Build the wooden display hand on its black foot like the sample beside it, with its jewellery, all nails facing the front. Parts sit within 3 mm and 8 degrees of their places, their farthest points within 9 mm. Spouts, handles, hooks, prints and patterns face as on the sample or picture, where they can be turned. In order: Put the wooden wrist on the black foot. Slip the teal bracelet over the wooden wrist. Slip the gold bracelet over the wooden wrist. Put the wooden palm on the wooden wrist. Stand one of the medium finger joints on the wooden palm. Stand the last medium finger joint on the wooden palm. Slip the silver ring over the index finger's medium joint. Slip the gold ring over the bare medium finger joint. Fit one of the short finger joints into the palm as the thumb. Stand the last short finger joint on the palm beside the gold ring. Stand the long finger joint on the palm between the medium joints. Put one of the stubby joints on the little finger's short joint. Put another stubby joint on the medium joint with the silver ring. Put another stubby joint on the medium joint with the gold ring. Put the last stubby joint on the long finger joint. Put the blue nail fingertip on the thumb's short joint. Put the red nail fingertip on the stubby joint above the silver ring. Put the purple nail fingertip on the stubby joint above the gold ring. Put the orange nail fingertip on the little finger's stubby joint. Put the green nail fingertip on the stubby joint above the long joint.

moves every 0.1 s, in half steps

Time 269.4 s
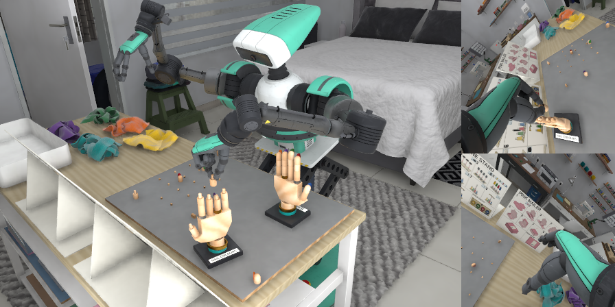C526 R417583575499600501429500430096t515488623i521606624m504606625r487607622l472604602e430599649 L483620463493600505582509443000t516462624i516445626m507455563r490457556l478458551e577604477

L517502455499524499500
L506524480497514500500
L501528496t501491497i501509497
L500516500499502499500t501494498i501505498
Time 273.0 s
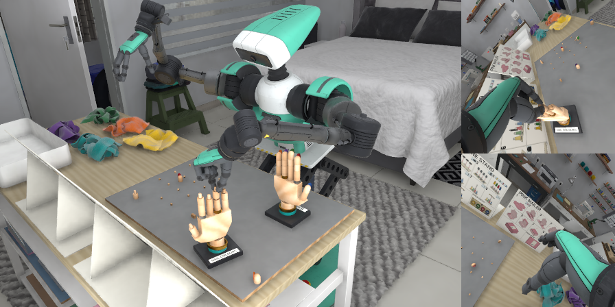C526 R417583576499600501429500430096t515488623i521606624m504606625r487607622l472604602e430599648 L484627460494600504576507435000t515461624i516445625m507454563r490457556l478458551e574606477

hold
L500516497503500500500t503480492i504520491r500499500
L500522497506500500500t503478491i504522490
L500528497507500499500
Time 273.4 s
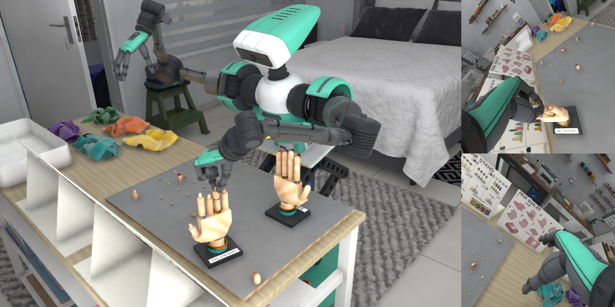C526 R417583576499600501429500430096t515488623i521606624m504606625r487607622l472604602e430599649 L485627460493600506576509436000t514461623i516445625m507454563r490457556l478458551e574606477

L500534497507500499500
L499540496507500499500
L499542496506500497500
L497540497
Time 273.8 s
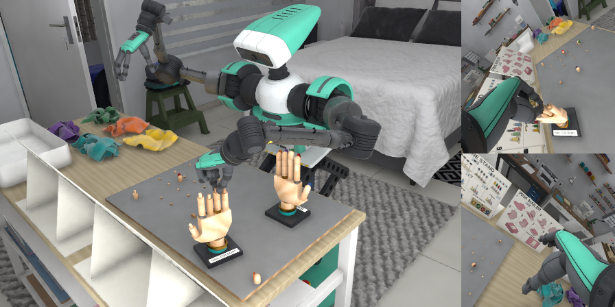C526 R417583576499600501429500430096t515488623i521606624m504606625r487607622l472604602e430599649 L485628460492599509576512436000t514459623i517445626m507454563r490457556l478458551e574608476

L497536497503500497500
L497520497
L496506496
L496502499
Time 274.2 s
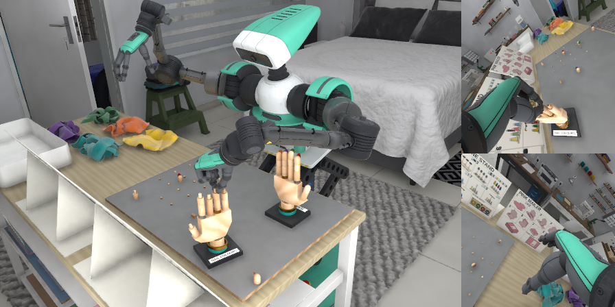C526 R417583576499600501429500430096t515488623i521606624m504606625r487607622l472604602e430600649 L485628460493599510576512437000t514459623i517445626m507454563r490457556l478458551e573608476

hold
hold
hold
Lt503484493i503520491
Lt502491497i502513495m500500499r500500499
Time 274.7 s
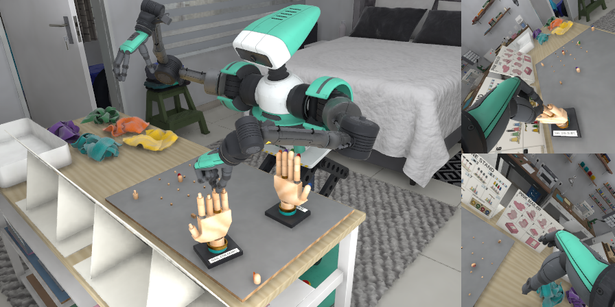C526 R417583576499600501429500430096t515488623i521606624m504606625r487607622l472604602e430599649 L485628460493599511576512436000t514459623i517445626m507454563r490457556l478458551e573608476

L501504499t501492498i501512496
L504506499t502490496i502514494
L507506499t502487495i502516493
Lt503485494i503518492
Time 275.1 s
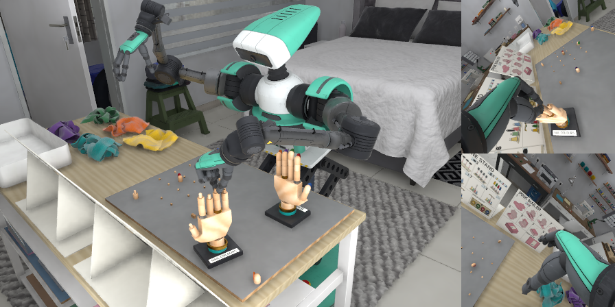C526 R417583576499600501429500430096t515488623i521606624m504606625r487607622l472604602e430599649 L485628460493599511576512436000t514459623i516445625m507454562r490457556l478458551e574608476

Lt503482493i504521491
Lt503480491i504523489
hold
Lt502490496i502512495
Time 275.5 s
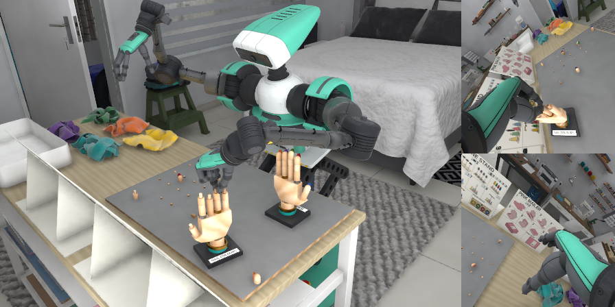C526 R417583576499600501429500430096t515488623i521606624m504606625r487607622l472604602e430599649 L485628460493599511576512436000t514458623i517445626m507454562r490457556l478458551e574608476

L500504500t500501500i499500500
L500502500i499499500
Lt500502500i500498500
L500488500500498500500t500502500i500498500
L499464501500496500500t500503500i500497500
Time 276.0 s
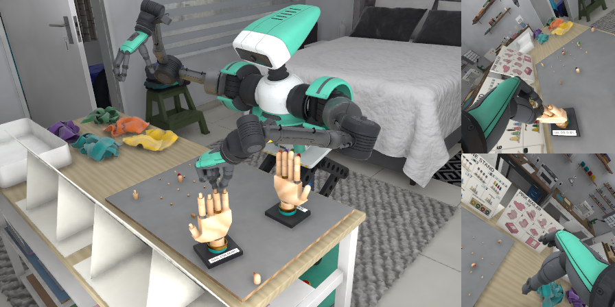C526 R417583575499600501429500430096t515488623i521606624m504606625r487607622l472604602e430599649 L485626460493599511577512437000t514461623i516442626m507454562r490457556l478458551e574607476

L483454517500486500500t500510501i499491500m500501504r500502504l500501503
L459468541500474497500t501513501i499489500
L437494562500466497500t501511501m499500506r500502507l501502506
L427520569499464496500m500503505l500501504e497492503
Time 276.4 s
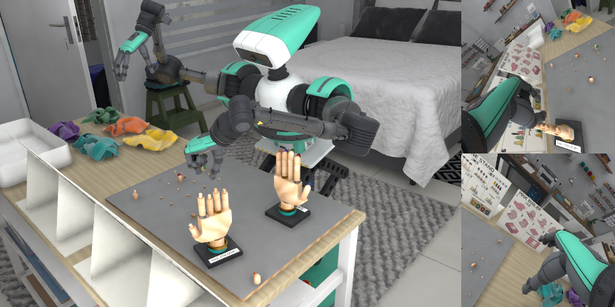C526 R417583576499600501429500430096t515488623i521606624m504606625r487607622l472604602e430599649 L476621469493599509587511453016t515474624i515431626m506455568r490459562l479460556e573605477

L425536572499462496500m500502505r500501504l500500502e491492503
L424540574499462499500m500500505r500500502l500500502e480488503
L424542574499462499500t500501500r500500502l501501503e473488504
L424540574499462499500m500500502r500500502e462482507
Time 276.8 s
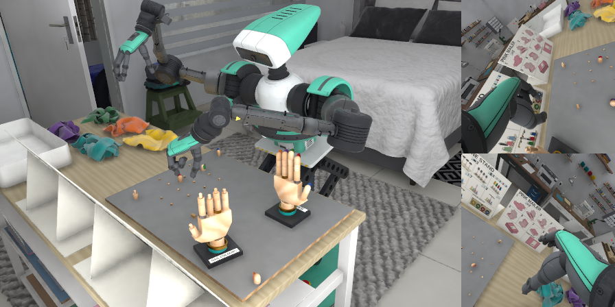C526 R417583576499600501429500430096t515488623i521606624m504606625r487607622l472604602e430599649 L460628483494600506597507478017t515475624i515430626m507457573r490460565l479461559e569603477

L424542574499462499500m500500501e449478511
L424540574497462500500e442476515
L424540574497462500500e429474522
L424542574499462499500e419476529
